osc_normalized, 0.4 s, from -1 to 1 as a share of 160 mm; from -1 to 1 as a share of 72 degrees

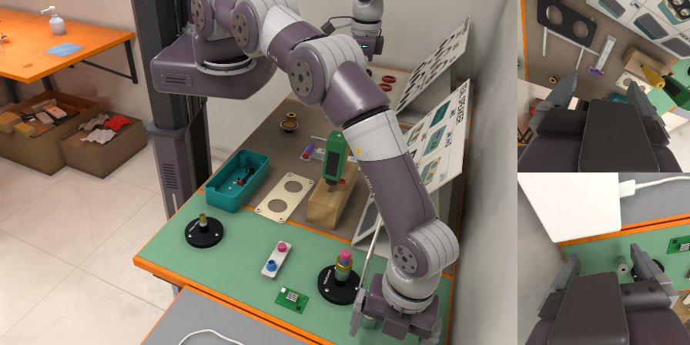R 429 -589 862, -1 0 -100, -97 25 1, 94. L 351 -17 1051, 0 0 -100, 0 -100 0, 94. Base. Camera 287 -953 1462, -15 77 -61, 98 20 0

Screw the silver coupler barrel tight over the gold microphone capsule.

[0.002, 0.010, -0.095, 0.000, 0.000, 0.000, -1.00, -0.002, 0.000, 0.001, 0.000, 0.000, 0.000, -1.00, 0.000, 0.000, 0.000]
